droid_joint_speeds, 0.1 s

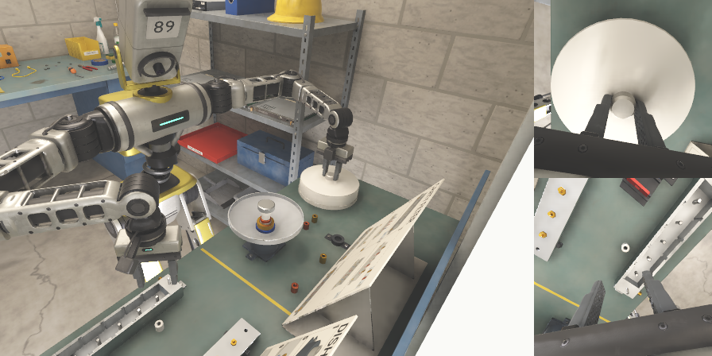R joints 92 63 -87 117 -87 93 95, 389 -256 133, 0 0 -100, -65 -76 0, 54. L joints 93 79 -98 102 89 -85 -66, 398 419 83, 0 0 -100, 100 1 0, 33. Torso joints 424. Base. Camera 824 -459 668, -53 65 -54, 76 65 4

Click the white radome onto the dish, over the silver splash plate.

[0.00, 0.00, 0.00, 0.00, 0.00, 0.00, 0.00, 0.51, 0.27, -0.10, 0.30, 0.17, 0.18, -0.53, 0.26, 0.79, 0.000, 0.000, 0.000, 0.00]
